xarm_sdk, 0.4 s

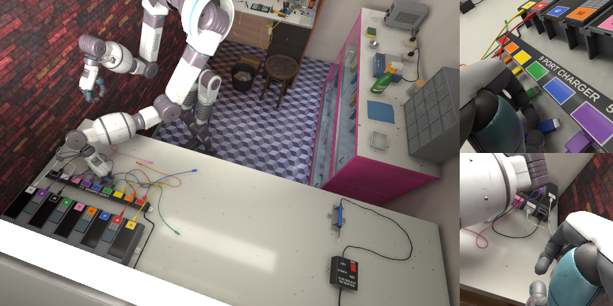R 546 -54 200, 0 0 -100, 94 34 0, 2, tips 24 42 133, 27 75 135, 9 54 93. L 759 256 3, 11 3 -99, 25 -97 0, 3, tips 24 -38 133, 28 -68 135, 9 -56 78. Base. Camera 647 985 1102, -37 -34 -86, -73 68 5
right.set_servo_cartesian([546.0, -53.9, 200.2, -179.9, 0.3, 109.9])
right.set_gripper_position(16)
right.move_thumb(24.2, 41.8, 133.0)
right.move_index(26.9, 74.6, 135.5)
right.move_middle(8.5, 54.2, 92.6)
left.set_servo_cartesian([758.5, 256.4, 2.9, -180.0, -6.6, 14.7])
left.set_gripper_position(22)
left.move_thumb(23.9, -38.3, 133.5)
left.move_index(27.7, -67.6, 135.4)
left.move_middle(8.9, -55.9, 78.4)
base.move(0.0, 0.0, 0.0)

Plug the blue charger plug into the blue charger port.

right.set_servo_cartesian([547.6, -53.5, 199.3, -179.8, 0.3, 109.9])
right.set_gripper_position(12)
right.move_thumb(23.9, 41.1, 132.9)
right.move_index(26.7, 74.1, 134.8)
right.move_middle(7.8, 54.2, 92.9)
left.set_servo_cartesian([758.7, 256.6, -4.3, -179.9, -6.2, 14.7])
left.set_gripper_position(44)
left.move_thumb(23.8, -35.9, 133.6)
left.move_index(26.6, -69.8, 135.6)
left.move_middle(8.9, -55.8, 78.7)
